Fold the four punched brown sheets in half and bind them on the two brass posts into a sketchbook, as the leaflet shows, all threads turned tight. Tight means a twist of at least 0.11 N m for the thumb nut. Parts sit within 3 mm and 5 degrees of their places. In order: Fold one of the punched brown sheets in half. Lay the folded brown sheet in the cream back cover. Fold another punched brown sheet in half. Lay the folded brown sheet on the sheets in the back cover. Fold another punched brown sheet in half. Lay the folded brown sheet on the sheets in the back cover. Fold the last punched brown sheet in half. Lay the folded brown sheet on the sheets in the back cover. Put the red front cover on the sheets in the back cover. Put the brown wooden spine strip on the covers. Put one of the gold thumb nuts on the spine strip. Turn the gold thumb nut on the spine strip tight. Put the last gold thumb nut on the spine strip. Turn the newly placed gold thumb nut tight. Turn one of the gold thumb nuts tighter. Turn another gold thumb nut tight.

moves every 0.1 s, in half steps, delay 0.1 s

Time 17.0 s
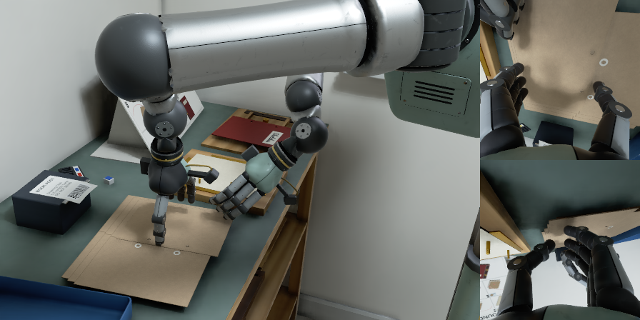C527 R498649489428569495493485401014t500483645i523515647m500515647r477515647e547557564 L472648474500598517478517404117t500568645i523433647m500433647r477433647e475543396

R509496500 L505502509494500506500t500510498i500489497m500489497r500489497
R519492501 L504502507494500506500t500511495i500489495m500489495r500489495
R520490503 L505502509494500506500t500513492i500488493m500488493r500489493
L504504507494498506500t500513491i500489492m500489492r500488492
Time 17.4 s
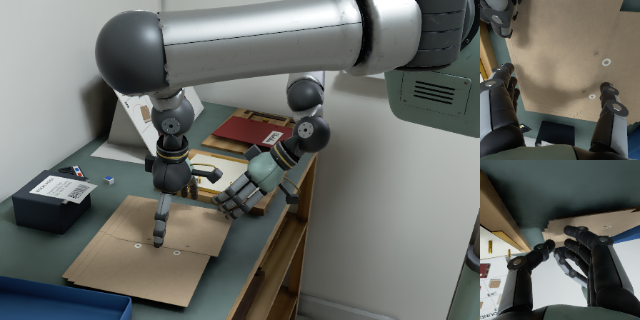C527 R500648489428569495493485401014t500483645i523515647m500515647r477515647e548557565 L473648476496599513477512403126t500580642i523419643m500419643r477420643e473543401

L504508507494498506500t500510493i500492494m500492494
L504510507496500505500e495498532
L504512511496500505500e495502532
Re495494496 L503514514494500506500t500502499
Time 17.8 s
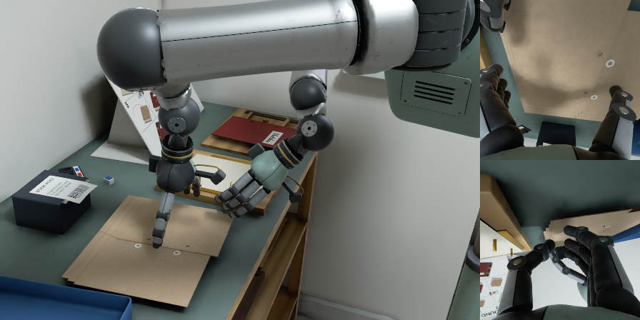C527 R500648489428569495493485401014t500483645i523515647m500515647r477515647e548558565 L473651477493599509477507403126t500591635i523410636m500410636r477410636e472544407

L504512511
L505506504497500502500
L503500501
hold
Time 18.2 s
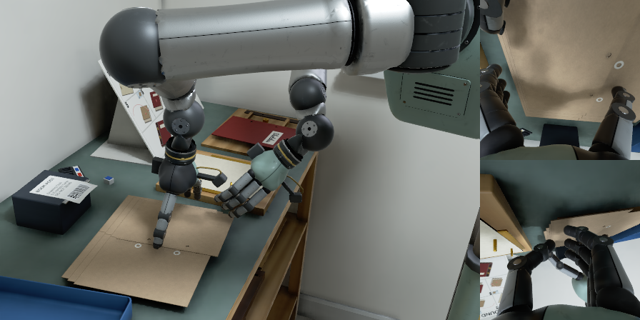C527 R500648490428569495493485401014t500483645i523515647m500515647r477515647e547557565 L473653479490599506477504403126t500592634i523410636m500410636r477410636e472545411

L503498501
R502500499 L503500501
R502502499 L502504499
R502504499 L502506499
R500506500 L502506499
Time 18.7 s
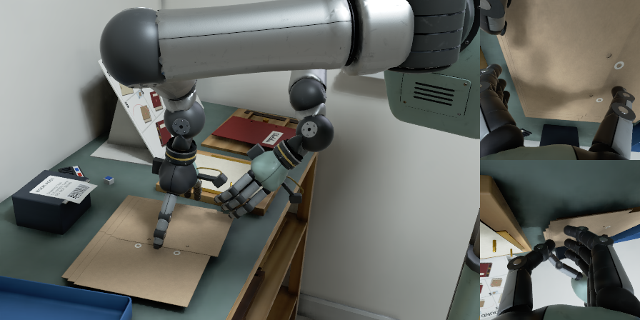C527 R500648489428569495493485401014t500483645i523515647m500515647r477515647e547557564 L473654479490599506477504403126t500592634i523410636m500410636r477410636e472545411

R500504500 L502504499
R502504499 L503504498
R502504499 L503504498501500502500
R503504501 L502506499
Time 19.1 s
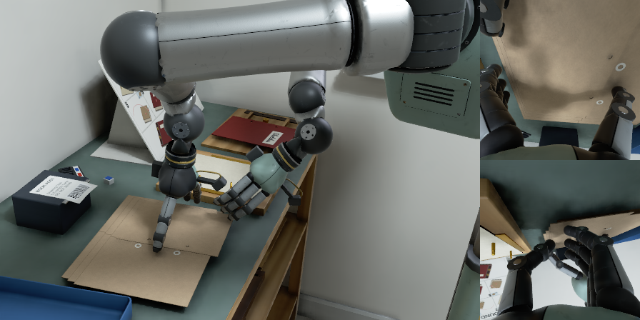C527 R500650489428569495493485401014t500483645i523515647m500515647r477515647e547557563 L473655479490599506477504403126t500592634i523410636m500410636r477410636e472546411

R503502501 L503504501
R503502501
R503504501
R503502501
